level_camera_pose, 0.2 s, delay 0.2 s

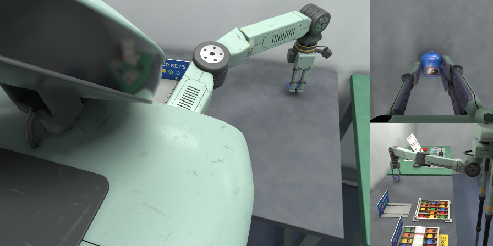R 337 692 761, 0 100 0, -10 0 -99, 39. Base. Camera 736, -7 75 65, 100 9 0
R584673440500600500490500401039 B500500500

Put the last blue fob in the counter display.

R582673440500600500493500400033
